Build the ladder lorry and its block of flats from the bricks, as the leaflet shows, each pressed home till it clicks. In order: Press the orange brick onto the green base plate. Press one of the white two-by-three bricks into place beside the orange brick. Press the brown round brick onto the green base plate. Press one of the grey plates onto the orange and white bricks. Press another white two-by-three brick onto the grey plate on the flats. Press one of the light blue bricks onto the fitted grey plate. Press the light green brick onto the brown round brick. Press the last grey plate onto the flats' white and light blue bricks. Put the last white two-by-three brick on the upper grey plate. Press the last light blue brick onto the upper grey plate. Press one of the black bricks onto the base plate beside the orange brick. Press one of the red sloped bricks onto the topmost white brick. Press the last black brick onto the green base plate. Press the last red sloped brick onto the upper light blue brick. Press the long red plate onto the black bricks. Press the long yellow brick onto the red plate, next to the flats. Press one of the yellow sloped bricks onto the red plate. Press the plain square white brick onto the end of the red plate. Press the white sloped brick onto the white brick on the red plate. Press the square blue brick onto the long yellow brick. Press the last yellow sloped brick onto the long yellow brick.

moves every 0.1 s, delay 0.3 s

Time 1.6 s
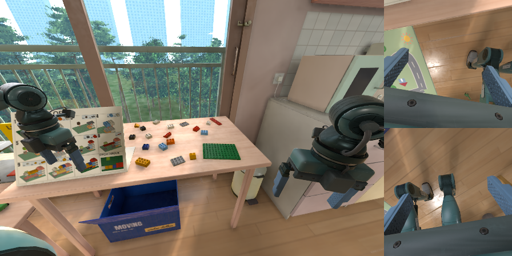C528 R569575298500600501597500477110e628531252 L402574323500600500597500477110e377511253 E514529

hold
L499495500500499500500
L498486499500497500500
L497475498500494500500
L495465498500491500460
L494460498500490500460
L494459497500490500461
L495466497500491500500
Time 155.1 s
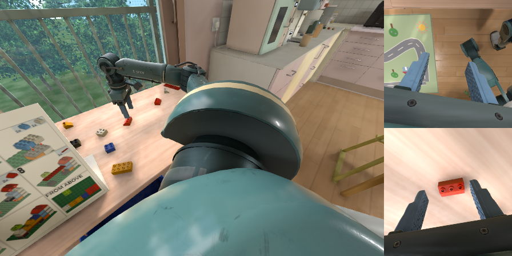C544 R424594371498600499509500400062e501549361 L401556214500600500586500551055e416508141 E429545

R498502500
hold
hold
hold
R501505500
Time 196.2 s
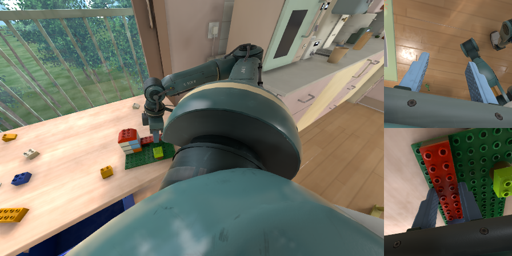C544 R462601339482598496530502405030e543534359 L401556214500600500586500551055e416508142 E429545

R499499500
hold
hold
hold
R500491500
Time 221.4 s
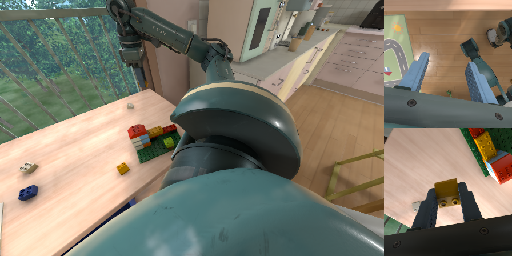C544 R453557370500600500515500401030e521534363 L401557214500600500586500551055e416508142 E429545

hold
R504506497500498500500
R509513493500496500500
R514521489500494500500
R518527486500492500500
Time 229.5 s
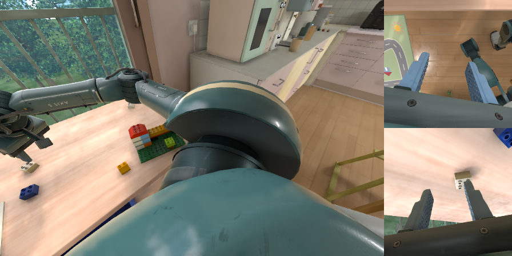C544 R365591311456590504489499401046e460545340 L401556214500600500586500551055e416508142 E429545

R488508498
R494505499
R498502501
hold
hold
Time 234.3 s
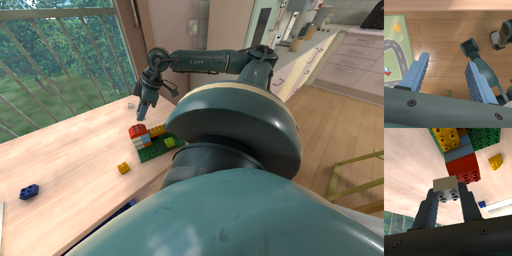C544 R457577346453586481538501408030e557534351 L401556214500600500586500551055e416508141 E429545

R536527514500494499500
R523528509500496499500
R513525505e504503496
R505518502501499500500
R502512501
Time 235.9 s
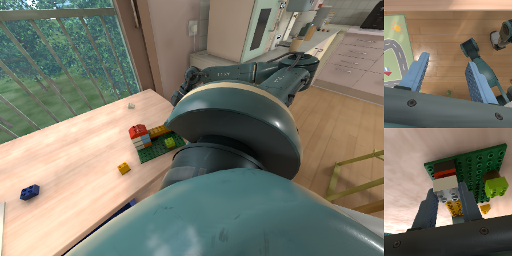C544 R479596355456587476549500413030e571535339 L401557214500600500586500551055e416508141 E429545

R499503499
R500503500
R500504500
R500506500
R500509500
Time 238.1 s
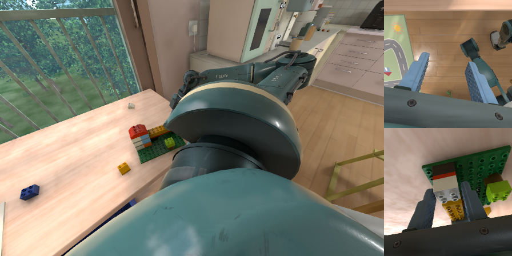C544 R478596354456587476550501413038e570534340 L401557214500600500586500551055e416508141 E429545

R456497533500506500500
R453500536500506500500
R453502536500506500500
R454502535500506500500
R453502536501506500500
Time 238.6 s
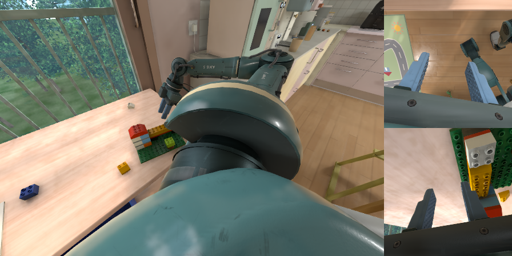C544 R461590366455587478544500410039e553536353 L401556214500600500586500551055e416508141 E429545

R453503536501506500500
R453504536501506500500
R454505536501506500500
R455506535501506500500e444504504
R458506533501505501500e444503500
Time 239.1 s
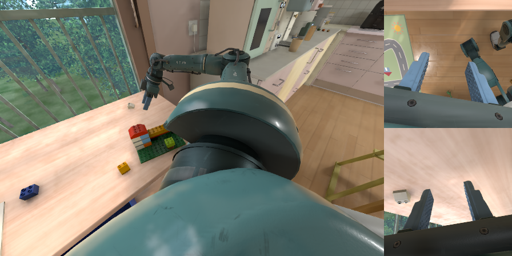C544 R436591384453587482534499406046e527539362 L401556214500600500586500551055e416508141 E429545

R463507529501505501500e447503496
R473509522501504500500
R482509516501503500500
R490508510
R495506505
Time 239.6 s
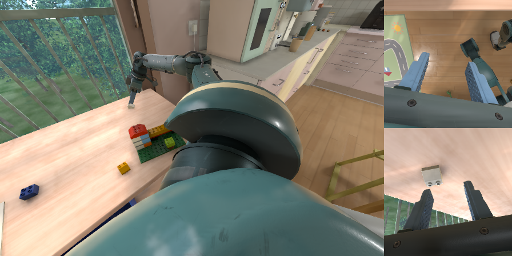C544 R415594400452586486526499403046e499541362 L401556214500600500586500551055e416508141 E429545

hold
hold
hold
R501504499500501500500
R501508498500502500500
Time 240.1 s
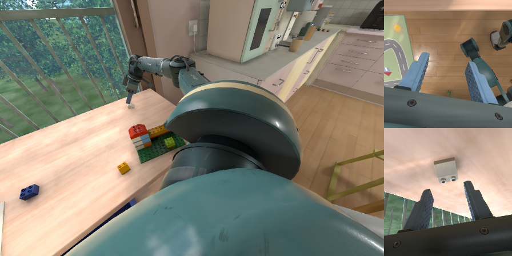C544 R411597403451586488524500403046e494543360 L401556214500600500586500551055e416508141 E429545

R501513498500502500500
R500515500
R500514500
R500512500
R500508500
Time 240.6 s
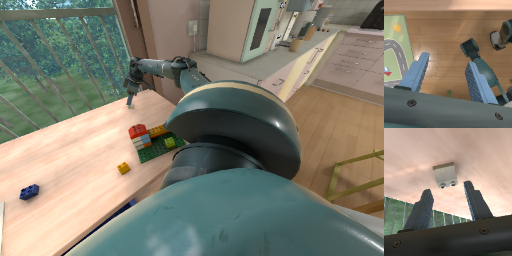C544 R411600403451586489522500402046e495544361 L401556214500600500586500551055e416508141 E429545

R500505500
hold
hold
R500500500500500500460
R500500500500500500460
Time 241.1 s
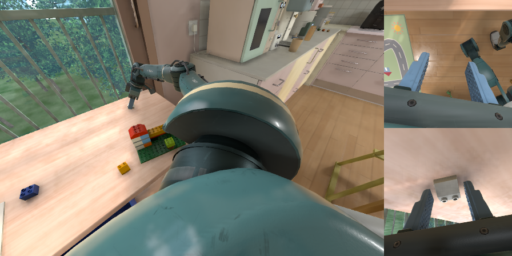C544 R411606403451586489522500402046e494546360 L401556214500600500586500551055e416508141 E429545

R500500500500500500460
R500500500500500500466
hold
hold
hold
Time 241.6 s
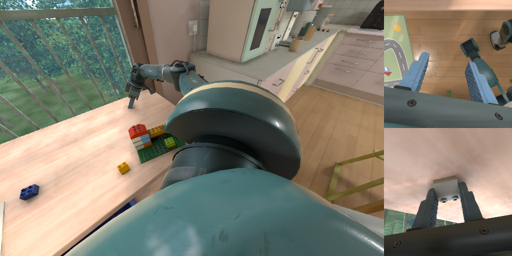C544 R411606403451586489522500402030e494546360 L401556214500600500586500551055e416508141 E429545

hold
R500491500
R502482498
R513479491500499500500
R526483481500497500500
R537486473500495500500
R542487468499494500500
R544488466499494500500
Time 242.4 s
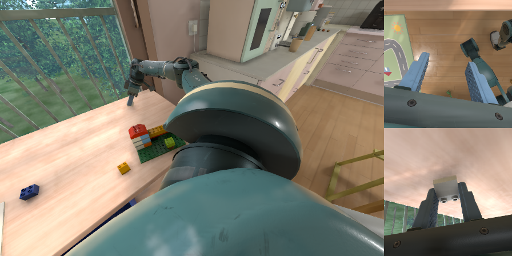C544 R413600401451586489522500402030e499543362 L401556214500600500586500551055e416508141 E429545

R545488466499494500500
R545489466499493499500
R545490466499493499500
R545491466499493500500
R546491466499494500500e547495481
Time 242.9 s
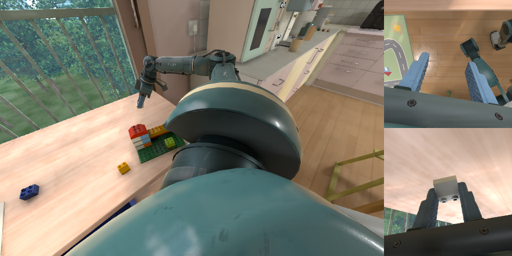C544 R437593384452586485532501405030e534538361 L401556214500600500586500551055e416508141 E429545

R546492466499494500500e546498477
R544493466499494500500
R542494468499494500500
R538496472499494499500
R531500478499495499500
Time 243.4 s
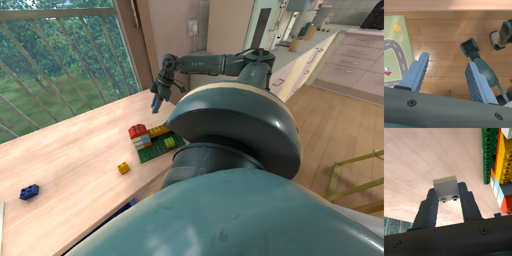C544 R461588367454587480542501409030e558536350 L401556214500600500586500551055e416508141 E429545

R523503483500496500500
R514505490e511503489
R507505495
R502505498
R501505500
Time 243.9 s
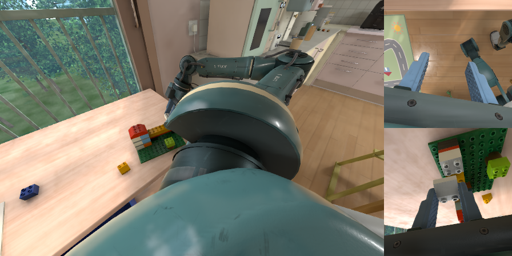C544 R477588355457587476549500413030e571534340 L401556214500600500586500551055e416508141 E429545

R500504501
R500503501
hold
hold
R500500500
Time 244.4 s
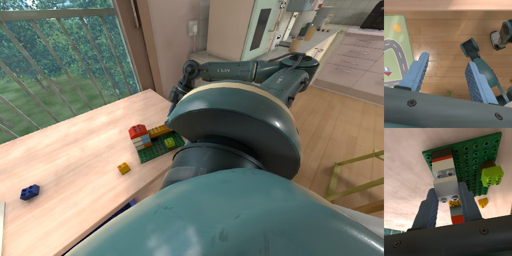C544 R478590354457587476550500413030e571535339 L401557214500600500586500551055e416508141 E429545

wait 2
R500502500
R501503500
R501503500
R500503500
R500504500
R500504500
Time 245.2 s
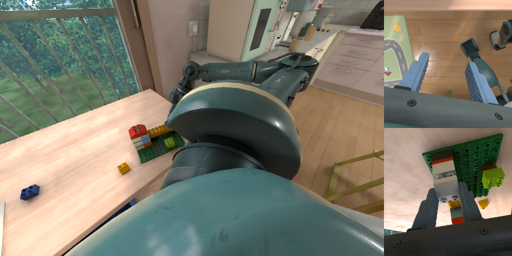C544 R478592354457587476549500413030e571535339 L401557214500600500586500551055e416508141 E429545

R500506500
R500509500
R500512500
R500513500
R500514500
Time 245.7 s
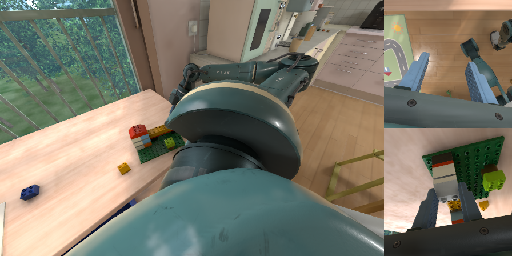C544 R478593354456587476549501413030e571535340 L401557214500600500586500551055e416508142 E429545

hold
hold
R500508500
R500502500500499500510
R500501500500499500509
R500501500500500500500
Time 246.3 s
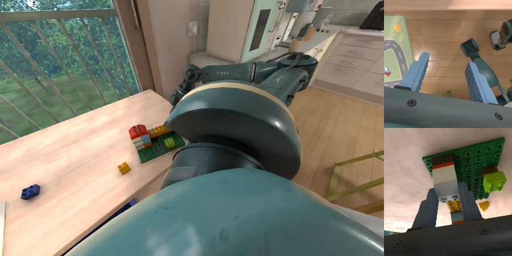C544 R478594354456586476549500413030e571535340 L401557214500600500586500551055e416508142 E429545

hold
hold
R500500500
hold
hold
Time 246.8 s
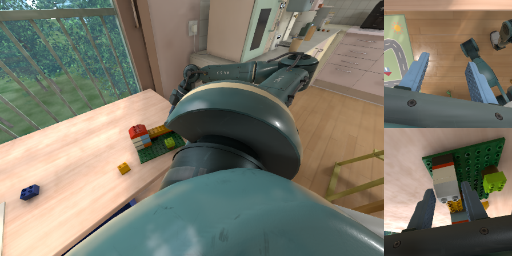C544 R478594354456586475550500413039e571535340 L401557214500600500586500551055e416508141 E429545

R500491500
R499481500
R498469498e502502498
R493463495500500499507e497501503
R478469487500499498500e486502515
R463482477501498498500
R454493471501498498500
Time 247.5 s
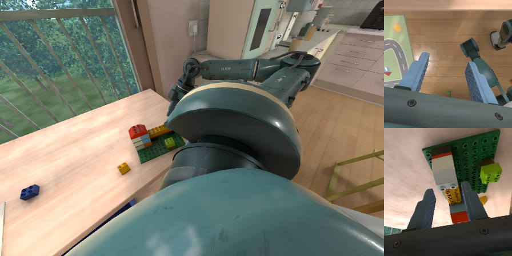C544 R478584353456587476550501413039e571534339 L401556214500600500586500551055e416508141 E429545

R453498469502499497500
R452500470502499497500
R453502470502499497500
R453504470501499498500
R453504469501499498500
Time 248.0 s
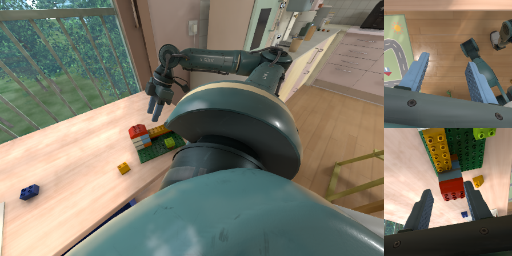C544 R458577341461589477552500414046e551535355 L401556214500600500586500551055e416508141 E429545

R453504470502499497500
R453505470502499497500
R453506470502499498500e434505502
R453507470502499498500
R454506471502499498500
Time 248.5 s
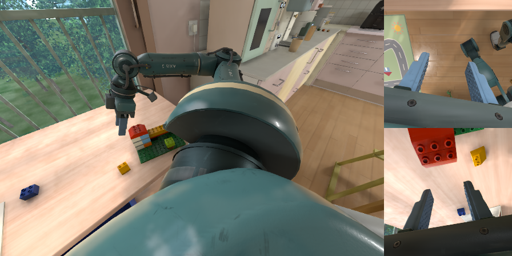C544 R436578327466591478553500415046e525538363 L401556214500600500586500551055e416508141 E429545

R454507470502498498500
R454508470502498498500
R454509471502499497500
R453510471502499498500
R454511471502499498500
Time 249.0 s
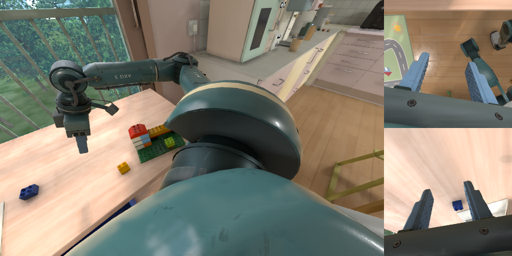C544 R409582309471594481555500417046e485541357 L401556214500600500586500551055e416508141 E429545

R454512471502499498500
R456514472502499498500
R461516475502499499500
R467518479501499499500
R476518486501499499500
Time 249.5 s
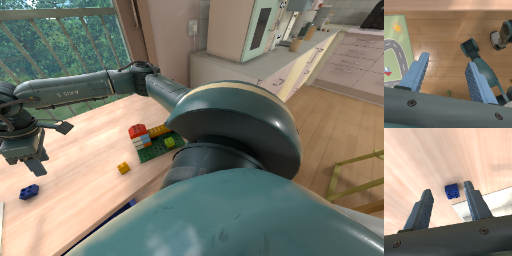C544 R385587294477596483557500418046e459543340 L401556214500600500586500551055e416508141 E429545

R485517492
R493512497
R497507499
R499504500
hold
